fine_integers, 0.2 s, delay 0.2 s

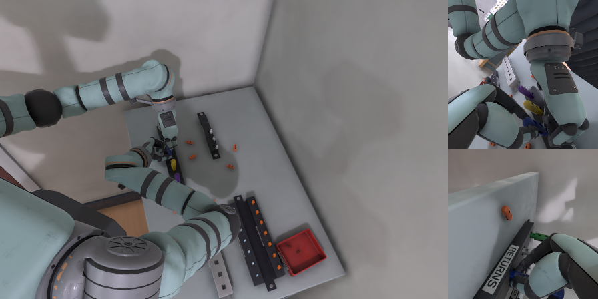R 450 -64 30, 47 -59 -66, 79 61 1, 0, tips 12 30 104, 14 46 104, 6 38 53. L 452 -69 83, 0 0 -100, 66 76 0, 2, tips 14 -29 104, 13 -50 105, 5 -38 53. Base. Camera 40 -359 865, 51 15 -85, 41 -91 9
45023,-6414,3049,10379,20921,-4500,0,1167,2958,10351,1374,4577,10438,571,3759,5298,45175,-6885,8262,10981,29412,-8,249,1430,-2889,10379,1341,-5000,10489,543,-3795,5262,0,0,0

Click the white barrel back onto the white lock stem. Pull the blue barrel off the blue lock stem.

45041,-6538,2974,10362,21076,-4644,199,1180,2744,10386,1368,4819,10464,570,3758,5282,45350,-6941,8293,10985,29423,-10,0,1528,-4158,9993,1507,-3719,10005,542,-3797,5252,10,2,2
